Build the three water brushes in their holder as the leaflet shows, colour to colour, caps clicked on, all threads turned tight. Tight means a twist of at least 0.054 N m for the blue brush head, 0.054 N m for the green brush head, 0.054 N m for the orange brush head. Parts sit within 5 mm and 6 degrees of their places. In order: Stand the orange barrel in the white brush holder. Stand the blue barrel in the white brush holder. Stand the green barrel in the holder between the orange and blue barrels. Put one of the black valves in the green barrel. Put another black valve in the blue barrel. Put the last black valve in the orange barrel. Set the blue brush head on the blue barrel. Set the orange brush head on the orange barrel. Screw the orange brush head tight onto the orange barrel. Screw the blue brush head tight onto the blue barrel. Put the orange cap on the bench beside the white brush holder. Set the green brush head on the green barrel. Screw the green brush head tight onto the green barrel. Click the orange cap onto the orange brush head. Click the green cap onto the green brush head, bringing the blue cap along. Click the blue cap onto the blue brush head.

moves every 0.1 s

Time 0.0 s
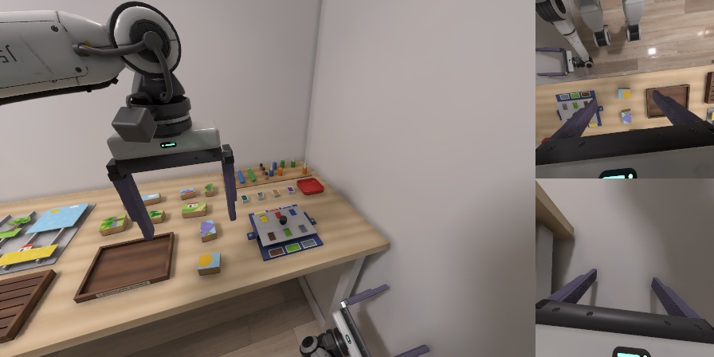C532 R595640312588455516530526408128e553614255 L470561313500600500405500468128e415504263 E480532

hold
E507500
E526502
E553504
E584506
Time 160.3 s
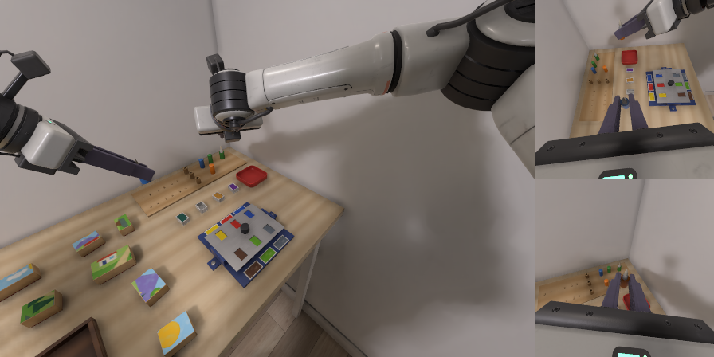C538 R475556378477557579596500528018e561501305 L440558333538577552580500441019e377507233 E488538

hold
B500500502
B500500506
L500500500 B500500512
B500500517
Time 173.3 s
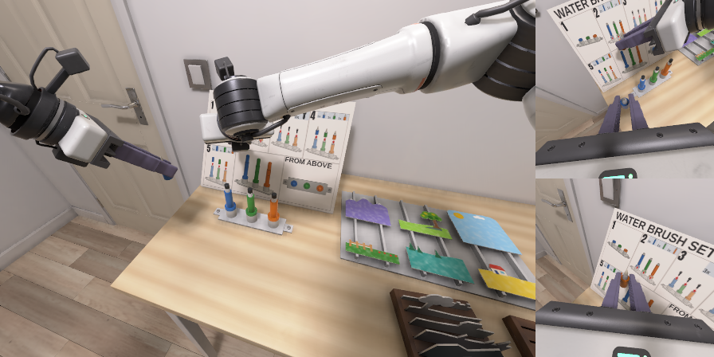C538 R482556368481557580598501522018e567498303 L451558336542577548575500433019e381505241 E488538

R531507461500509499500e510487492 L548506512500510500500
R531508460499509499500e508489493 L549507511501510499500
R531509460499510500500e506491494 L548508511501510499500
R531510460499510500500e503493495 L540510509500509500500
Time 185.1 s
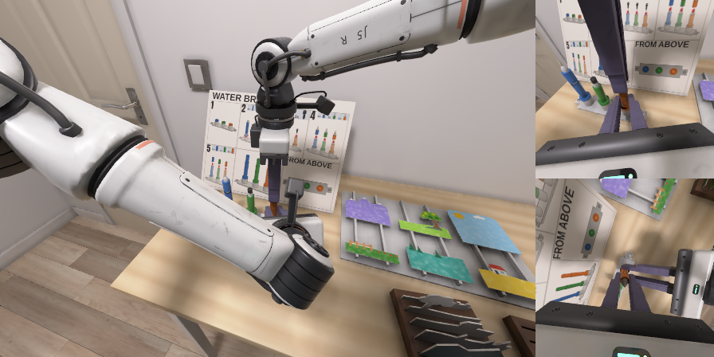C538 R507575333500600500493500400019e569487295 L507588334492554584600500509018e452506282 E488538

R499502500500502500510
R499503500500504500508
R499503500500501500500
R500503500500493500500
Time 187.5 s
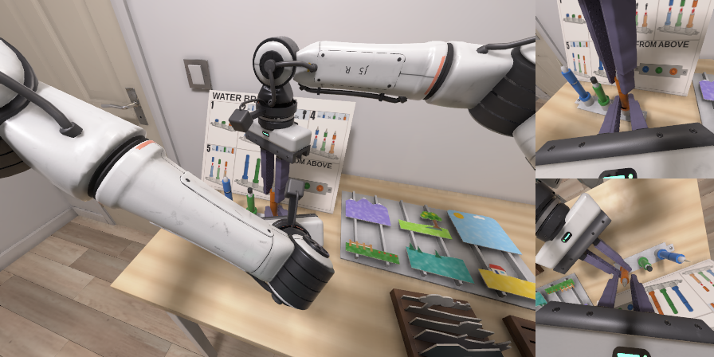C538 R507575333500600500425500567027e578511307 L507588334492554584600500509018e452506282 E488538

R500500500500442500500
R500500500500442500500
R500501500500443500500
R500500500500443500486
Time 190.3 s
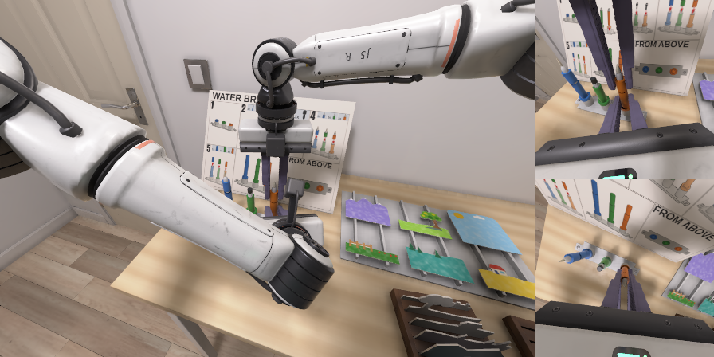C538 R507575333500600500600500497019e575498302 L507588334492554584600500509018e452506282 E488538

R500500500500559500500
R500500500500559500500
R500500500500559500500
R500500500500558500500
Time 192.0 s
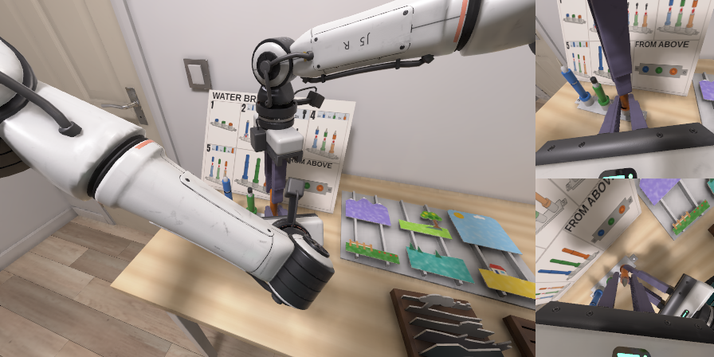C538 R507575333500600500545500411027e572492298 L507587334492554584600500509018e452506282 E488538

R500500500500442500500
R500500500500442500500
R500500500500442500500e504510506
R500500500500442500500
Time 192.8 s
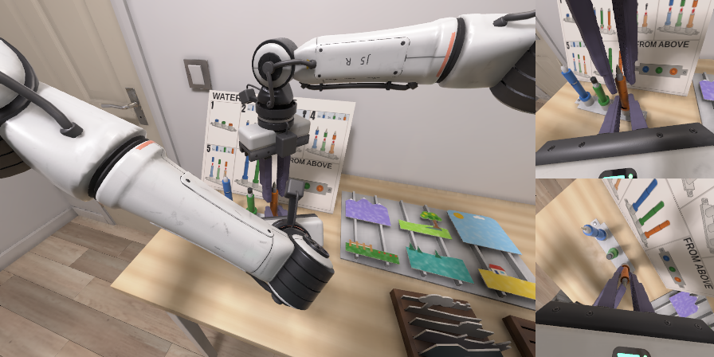C538 R507575333500600500585500552027e576503304 L507588334492554584600500509018e452506282 E488538

R500500500499442500500
R500500500499442500500
R500500500500442500500
R500500500500442500500e501507502
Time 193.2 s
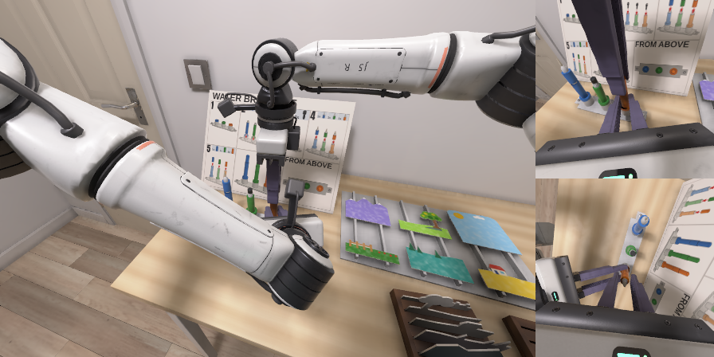C538 R507575333500600500504500600027e577507306 L507588334492554584600500509018e452506282 E488538

R500500500500442500500
R500500500500442500500
R500501500500442500500
R500501500499441500500e500507503
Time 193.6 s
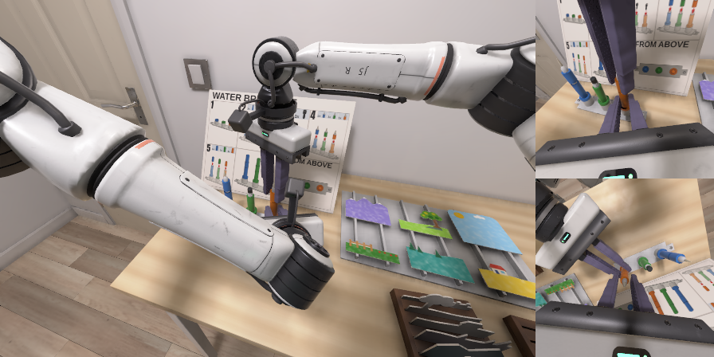C538 R507575333500600500426500567027e578511307 L507587334492554584600500509018e452506282 E488538

R500500500499441500500
R500500500500442500500
R500500500500442500500
R500500500500442500486e500505501
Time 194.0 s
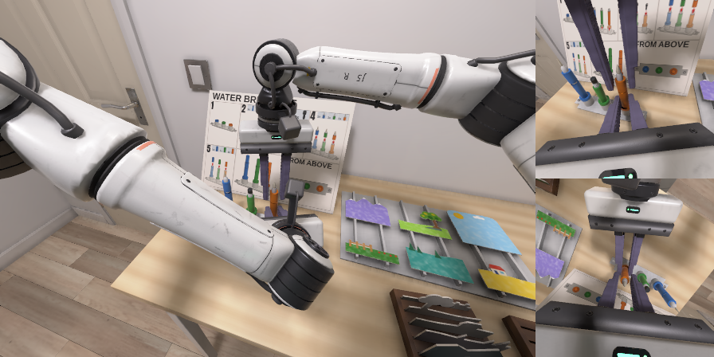C538 R507575333500600500400500496027e578515308 L507588334492554584600500509018e452506282 E488538

R500500500500443500500
R500500500500448500500
R500500500500467500500
R500500500500491500500
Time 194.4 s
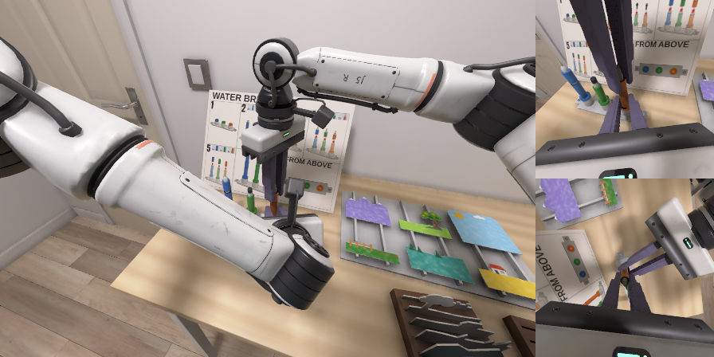C538 R507575333500600500435500424018e578516309 L507588334492554584600500509018e452506282 E488538

R500500500500521500493
R500500500500546500504e501493498
R500500500500557500500
R500500500500559500500
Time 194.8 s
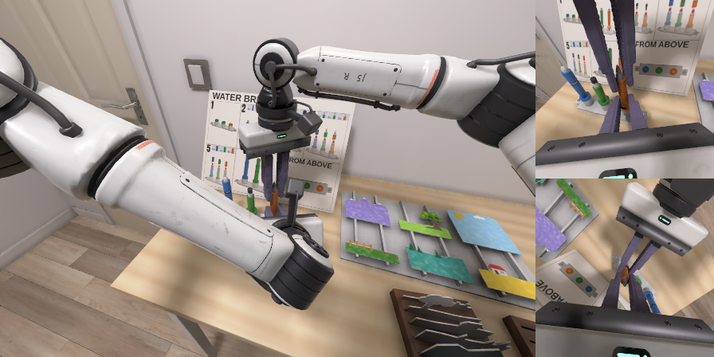C538 R507575333500600500409500460018e578515308 L507588334492554584600500509018e452506282 E488538

R500500500500560500500
R500500500500560500500e499490497
R500500500500559499500
R500500500500559499500
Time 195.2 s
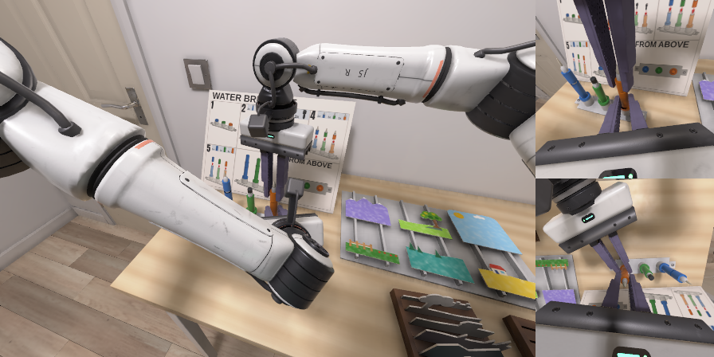C538 R507575333500600500417500556018e578511307 L507588334493554584600500509018e452506282 E488538

R500500500500559500500
R500500500500559500500e499490497
R500500500500559500500
R500500499500559500500
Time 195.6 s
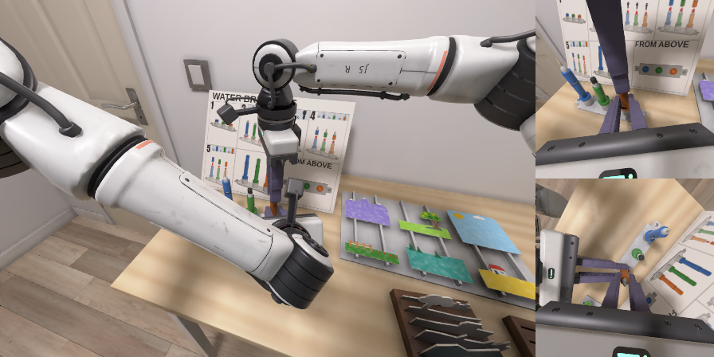C538 R507575333500600500491500600018e577508306 L507588334493554584600500509018e452506282 E488538

R500500499500560500500
R500500500500560500500e497488495
R499500500499559500500
R500500500499559500500
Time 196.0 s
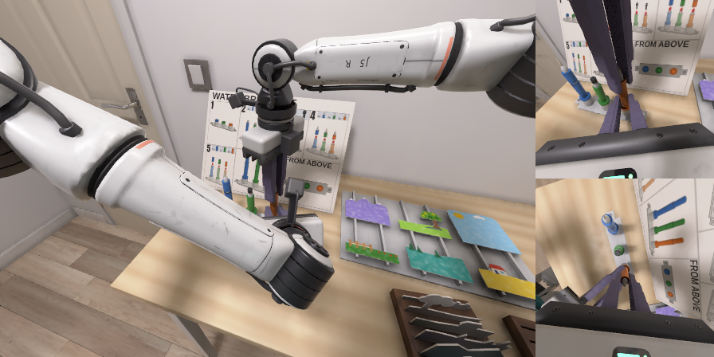C538 R507575333500600500564500577018e576503304 L507588334492554584600500509018e452506282 E488538

R500500500500559500500
R500500500500559500500e496487494
R499500500500559500500
R499500500500559500500
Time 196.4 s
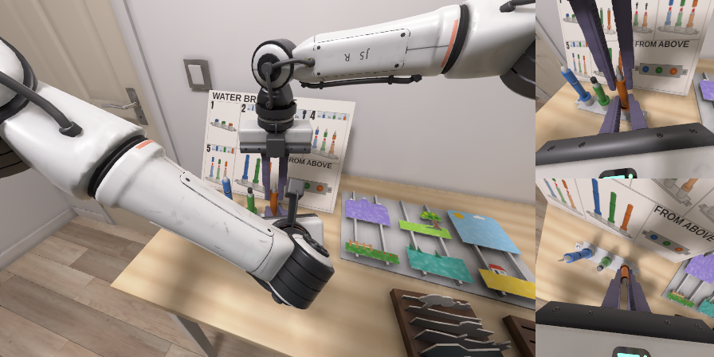C538 R507575333500600500600500498018e575498302 L507588334492554584600500509018e452506282 E488538

R500500500500560500500
R500500500500560500500
R500500500500559500500
R500500500501559500500e492485491
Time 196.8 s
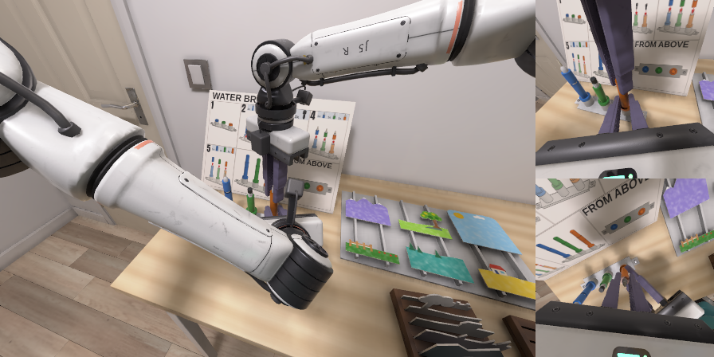C538 R507575333500600499553499415019e573493299 L507588334493554584600500509019e452506282 E488538

R500500500500555500500
R500500500500546500500
R500500501500528500500
hold
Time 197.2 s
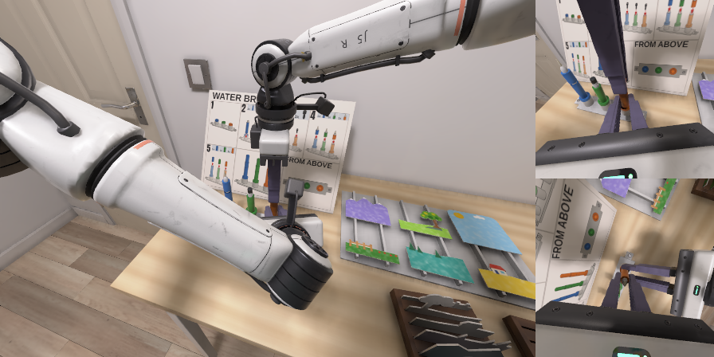C538 R507575333500600500491500400019e570489297 L507588334493554584600500508018e452506282 E488538

hold
R500500500
R500500500500501500514 L500500500500499500518
hold
hold
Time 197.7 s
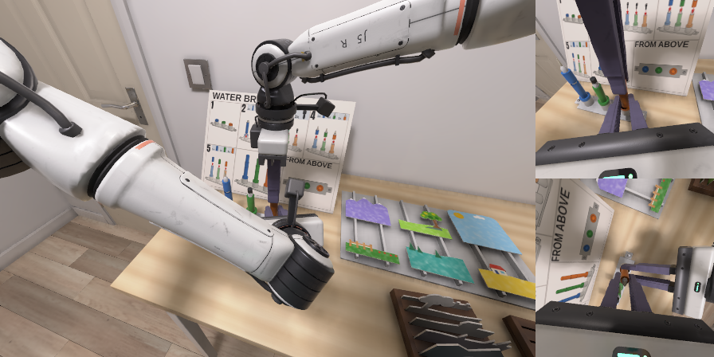C538 R507575333500600500489500401031e570489296 L507588334493554584600500509018e452506282 E488538

L500500500500500500500
hold
hold
R500498500 L499500499
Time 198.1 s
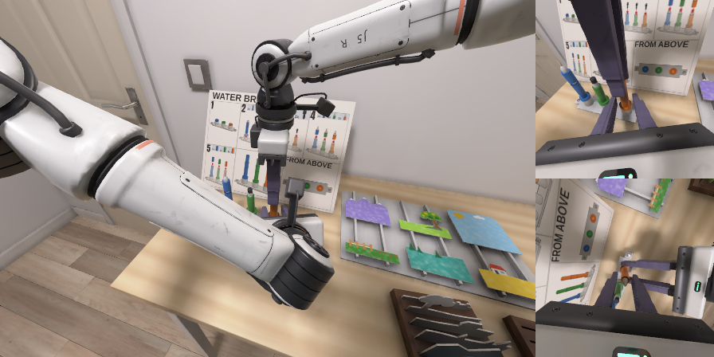C538 R507575333500600500489500401033e570489296 L507588334493554584600500509036e452506282 E488538

R500491500 L500498496
R500482500 L501494492
R500474500 L501492488
R499470500500496500500 L499490485
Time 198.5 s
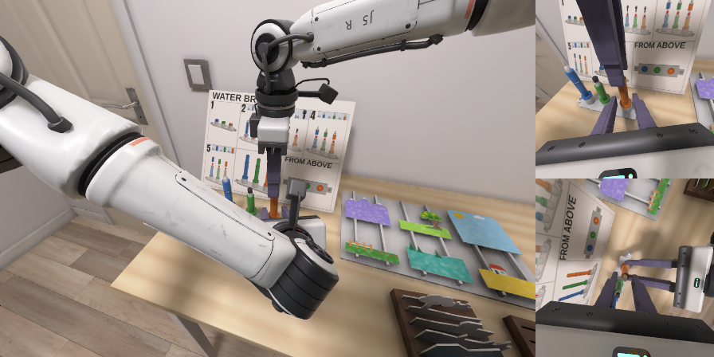C538 R507568333500600500489500401033e570486295 L508586331493554584600500509036e452505281 E488538

R498476500500478500500 L494485479500501500500
R497486500500459500500 L484481477500503500500
R495491502500450500500 L468484486500504500500e463480490
R493492503500447500500 L453489499500504500500e448482487
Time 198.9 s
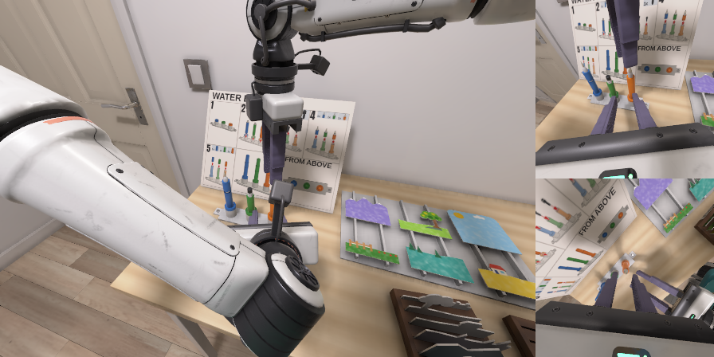C538 R506560333500600500539500408033e571488296 L500579323496554584600500505036e443498278 E488538

R491494503500446500500 L449498512500504500500e442491487
R489495503500446500500 L453506522500505500500e445500487
R489496503500446500500 L465514531499505501500e458509492
R490496503500446500500 L477518534500504501500e474515498
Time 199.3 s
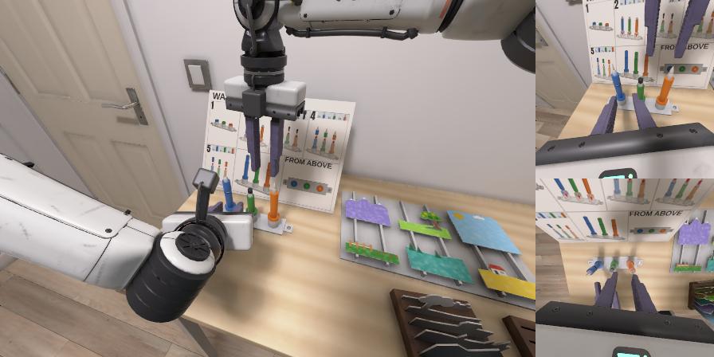C538 R502558334500600500590500456033e568493300 L482580329502554584600500498036e420497273 E488538

R490497503500446500500 L489517529500502500500e490514503
R489497504500446500500 L498513521
R489497504500446500500 L501508514
R489499503500446500500e490507504 L501506508500500500479
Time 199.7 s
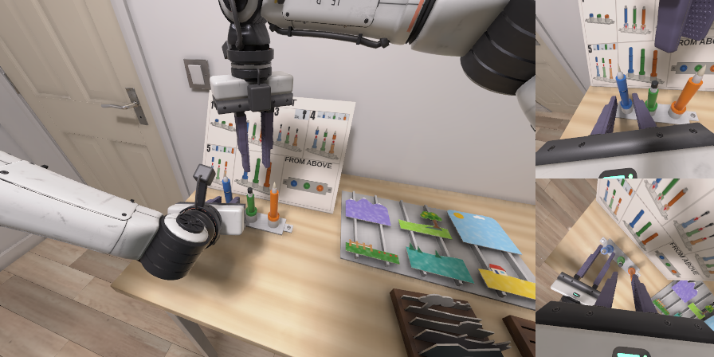C538 R497556336501600500589500545033e563497303 L478587341504555584600500495036e418503275 E488538

R489499503500446501500e490506503 L500503505
R489499503500446501500
R489499503500446500500 L500501501
R489500504500446500500
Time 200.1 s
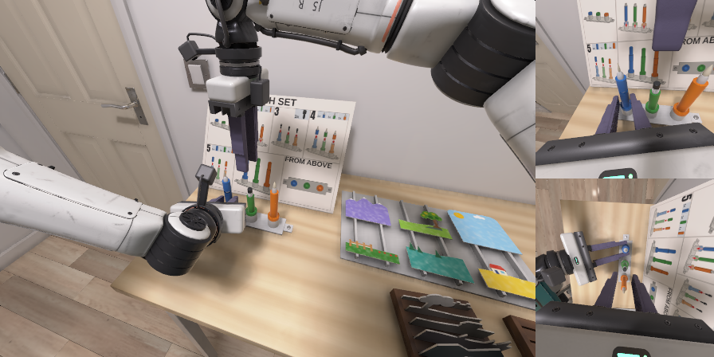C538 R492556337500600500529500596033e558501304 L478587343504554584600500495019e418503275 E488538

R488500504500445500500
R488501504500445500500
R488501503500446500500 L499500500500499500496
R489501503500446500500
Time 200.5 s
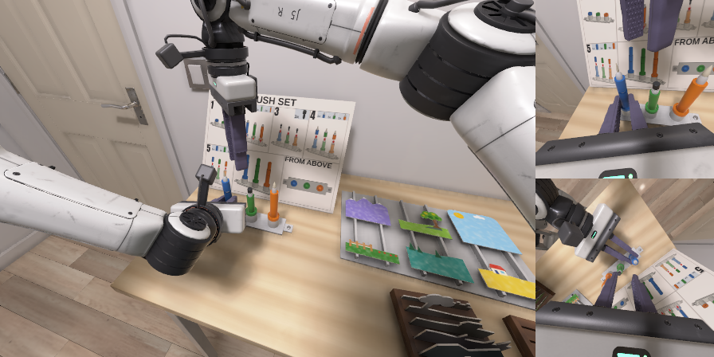C538 R487556339501600500449501586033e552505305 L478587343504554584600500496018e418503275 E488538

R489502503500446500500
R489503503500446500500
R489503504500446500500
R489504503500446501500
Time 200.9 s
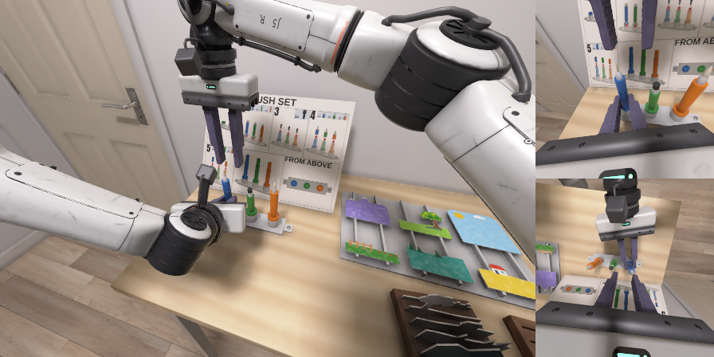C538 R482557340501600500403501522033e546508305 L478587343504554584600499496018e418503275 E488538

R490506503500446501500e490503499
R492507503500446500500
R493508502500447500500
R495512501500452500500
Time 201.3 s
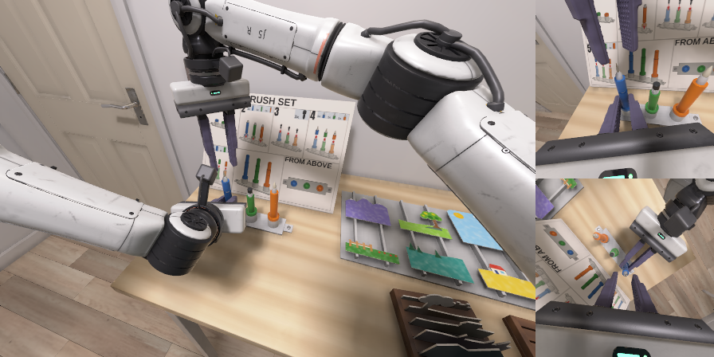C538 R479560342500600499416500445033e541510305 L478587343504554584600499496018e418504276 E488538

R498523501501470500500
R499534500501489500500
R500530500
R500519500
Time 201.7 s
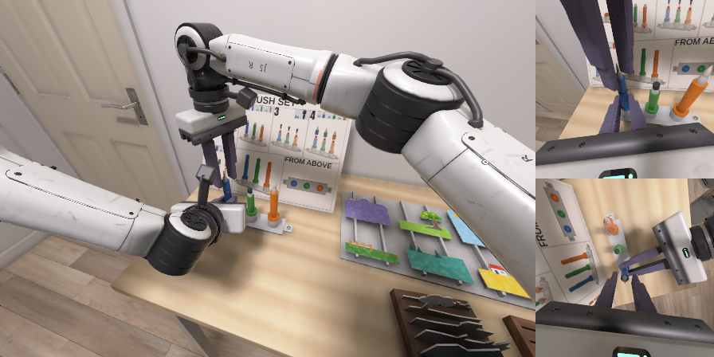C538 R478571342500600500434500425033e544516308 L478587343504554584600500496018e418503275 E488538

R500509500
hold
hold
hold
hold
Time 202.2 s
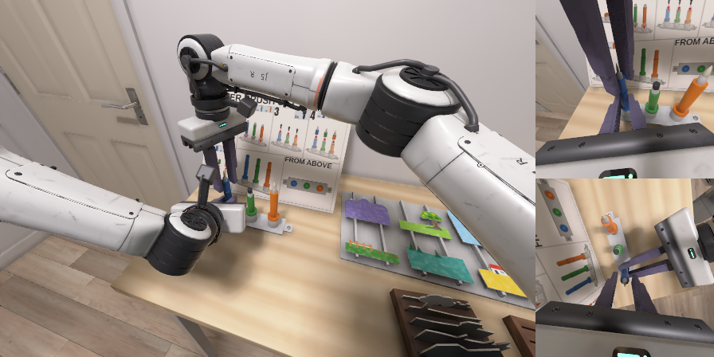C538 R478574342500600500434500425033e544517308 L478587343504554584600499496018e418504276 E488538

R500500501499500500480
hold
hold
hold
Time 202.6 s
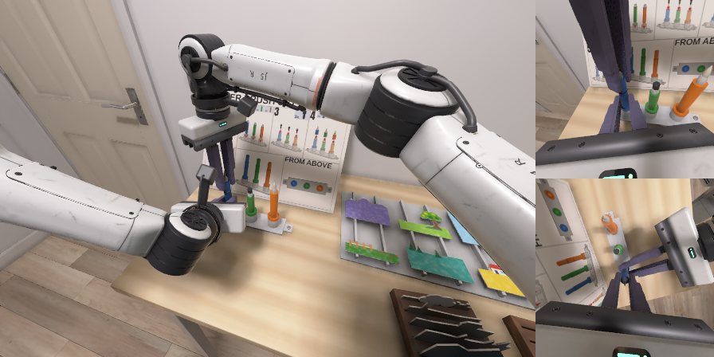C538 R478574342500600499434499425019e544517308 L478587343504554584600500496018e418504276 E488538

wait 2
R500501500500500500493
R500502500500500500504
R500504500500504500500
R500504500500525500500
R500504500500547500500
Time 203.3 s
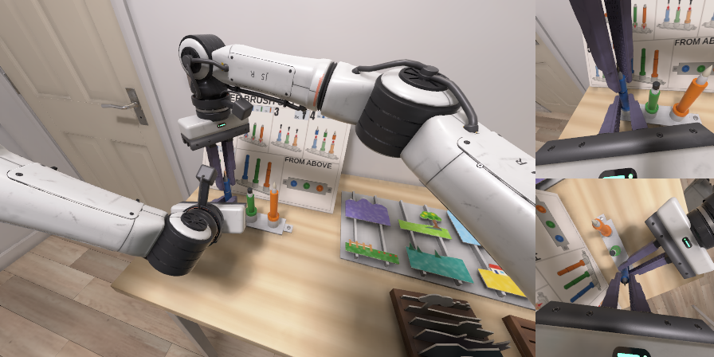C538 R478574342500600500423500436019e544517308 L478587343504554584600500496018e418504276 E488538

R500504500500557500500
R500504500500560500500
R499504500500560500500
R499504500499560500500
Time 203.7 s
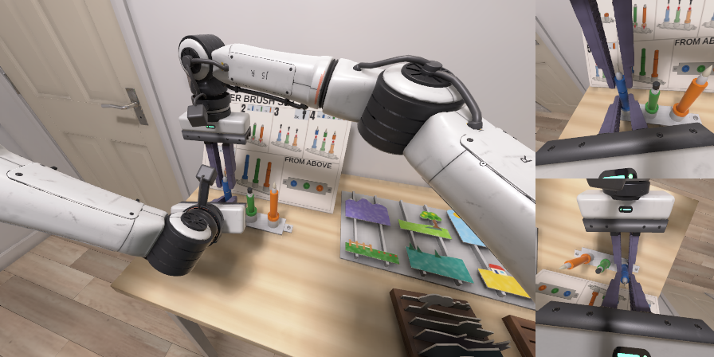C538 R478574342500600500404500528019e544516308 L478587343504554584600500496018e418504276 E488538

R499504500499560500500
R499504500500560500500e501495499
R498504500500560500500e500494498
R498504500500560501500
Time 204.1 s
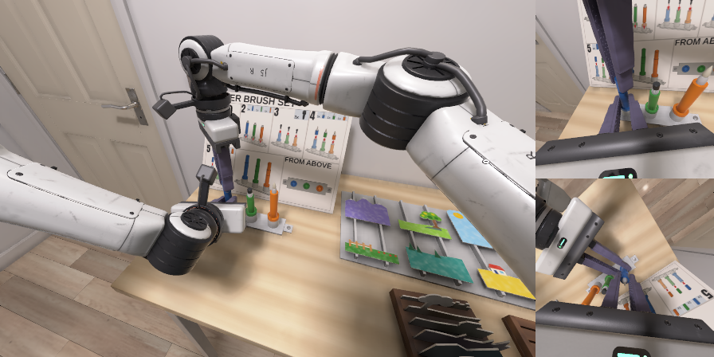C538 R478574342501600500462501593019e544514307 L478587343504554584600499496018e418504276 E488538

R498504500500560501500
R498504500500559500500
R498504500500559500500
R498504501500560500500
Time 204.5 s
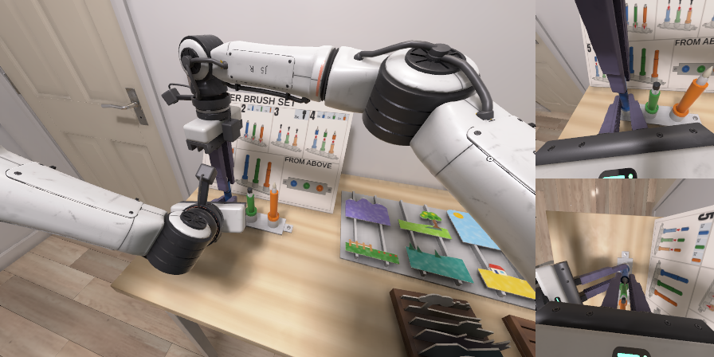C538 R478574342500600500548500588019e544512307 L478587343504555584600499496018e418504276 E488538

R498504501500560500500
R498504501500560500500
R498504501501560501500
R499504501501560500500e501494498
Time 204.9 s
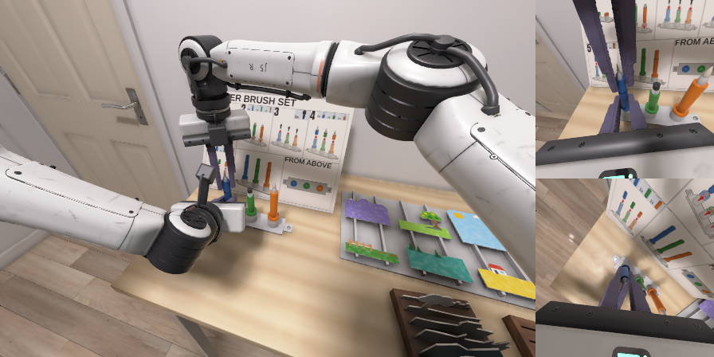C538 R478574342500600500598500517019e544511306 L478587343504555584600499496018e418504276 E488538

R499504501500560500500e499493497
R499504501500560500500e499493497
R499504501500560500500
R499504501500560500500
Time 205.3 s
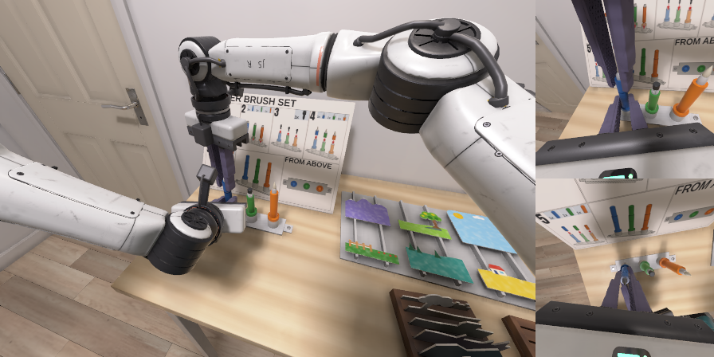C538 R478575342500600500575500434019e543507305 L478588343504555584600500496018e418504276 E488538

R499504501500560500500
R499504501500560500500
R500504500500558500500
R500504500500552500500
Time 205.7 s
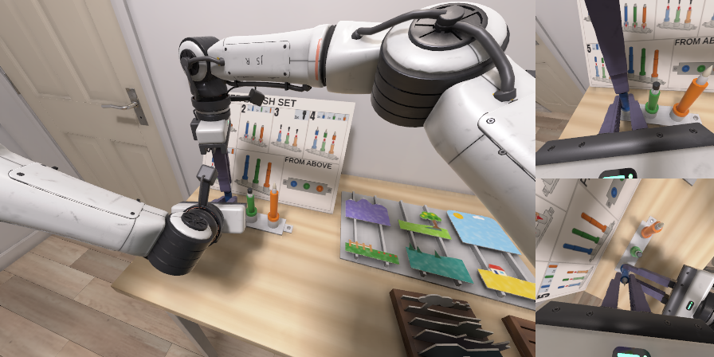C538 R478575342500600500498500400019e542505303 L478588343504554584600500496018e418504276 E488538

R500504500500533500500 L499500500500500500500
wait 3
R500500500
hold
hold
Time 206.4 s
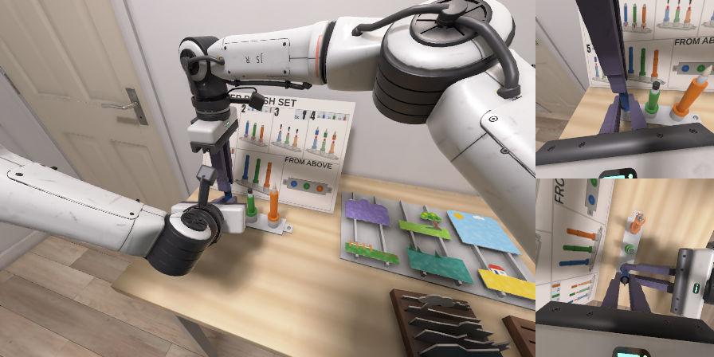C538 R478575342500600500479500402019e542504303 L478588343504554584600500495018e418504276 E488538

hold
R500502500500502500510
R500503500500504500508
R500504500500501500500
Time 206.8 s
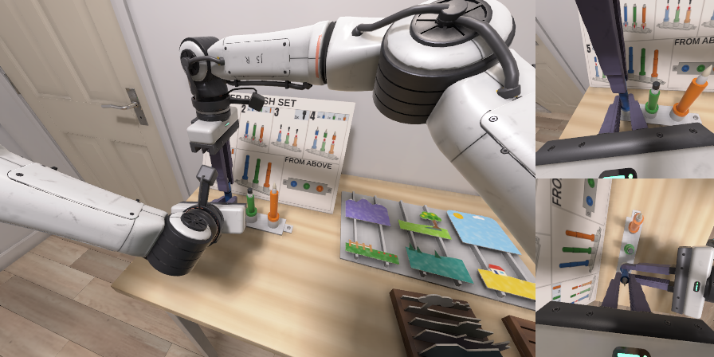C538 R478575342500600500476500403026e542504303 L478588343504554584600500495018e418504276 E488538

R500503500500493500500
R499500500500473501500
R499499500500452500500
R500499500500443500500
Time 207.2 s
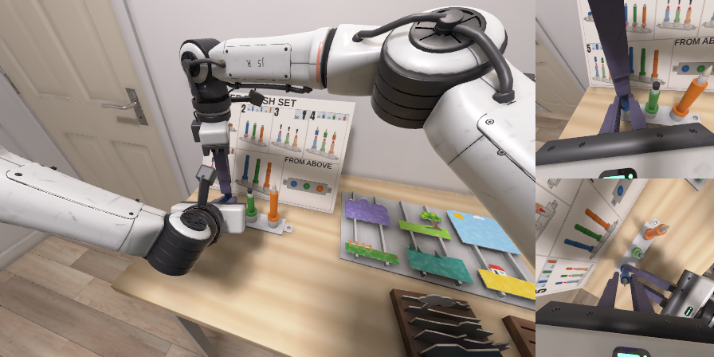C538 R478575342500600500515500401027e542506304 L478588343504554584600500496018e418504276 E488538

R500498500500441500500
R500498500500441500500
R500499500500441500500
R500500500500441501500
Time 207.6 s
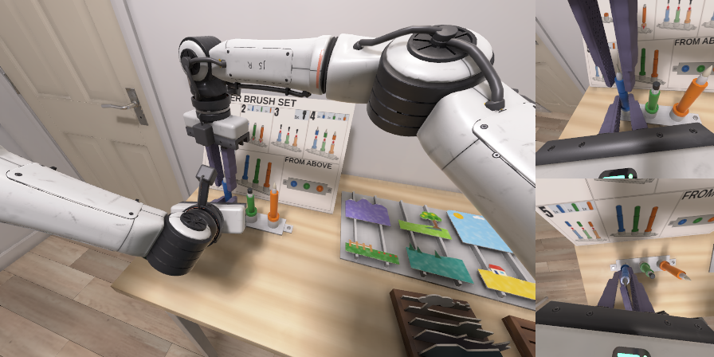C538 R478575342500600499591500459027e543509305 L478588343504554584600500496018e418504276 E488538

R500500500500441501500
R500500500500441500500
R499500500500440500500
R499500500500440500500
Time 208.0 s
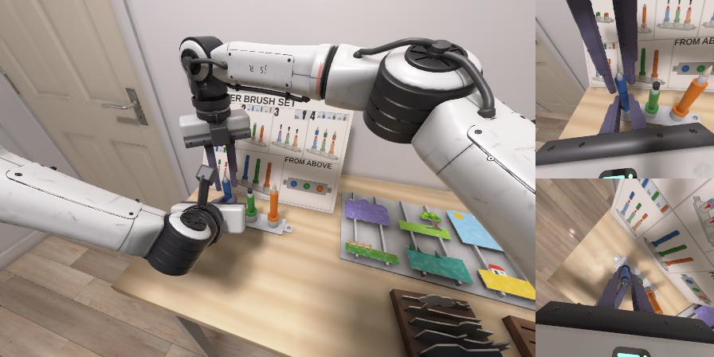C538 R478575342500600499589500546027e544512306 L478588343504554584600500496018e418504276 E488538

R500500500501441501500
R500501500500441501500
R500500500500441500500
R499500500500441500500e499501500
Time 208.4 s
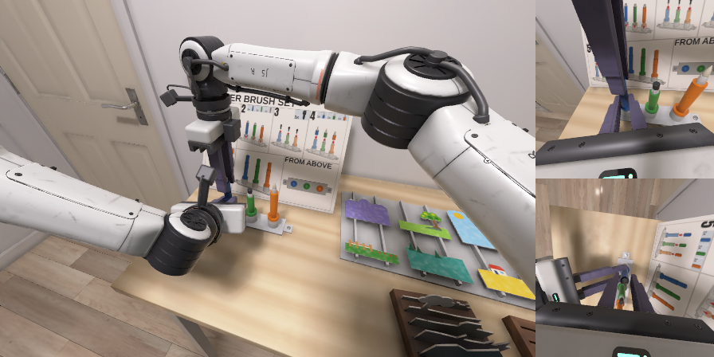C538 R478575342500600500520500598027e544514307 L478588343504554584600500496018e418504275 E488538

R500500500500441500500
R500500500500441500500
R500500500500441500500
R500500500500441500500
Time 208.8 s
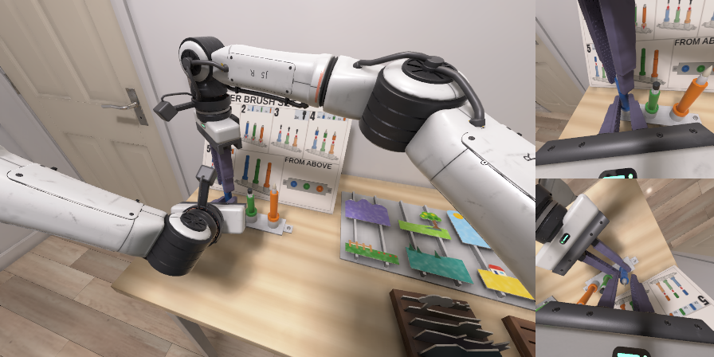C538 R478575342500600500436500577027e544515307 L478588343504554584600499496018e418504276 E488538

R500500500500441500500
R500500500500440500500
R500500500500440500500
R500500500500441500500
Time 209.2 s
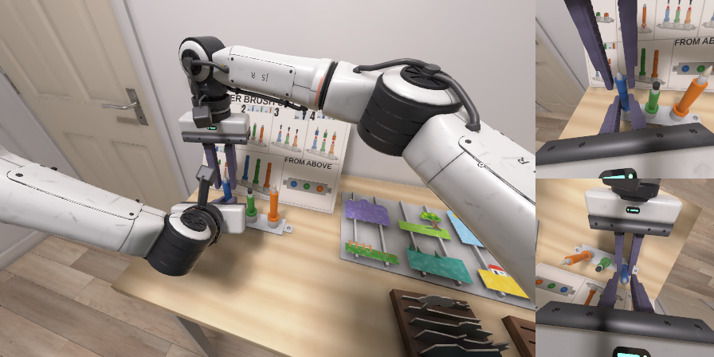C538 R478575342500600500400500509027e544517308 L478588343504554584600499496018e418504276 E488538

R500500500500441500486
R499500500500442500500
R499501500500448500500
R500501500500467500500
